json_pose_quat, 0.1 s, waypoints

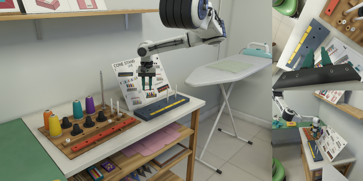R 607 -403 955, 0 0 -100, 93 37 0, 26. Base. Camera 176 641 1396, 40 -84 -38, -91 -42 -2
{"arm": {"position": [0.607, -0.403, 0.955], "rotation": [0.001, -0.560, -0.828, 0.001], "gripper": 0.026}, "base": [0.000, 0.000, 0.000]}

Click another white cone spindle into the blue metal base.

{"arm": {"position": [0.647, -0.340, 0.953], "rotation": [0.002, -0.561, -0.828, 0.001]}}
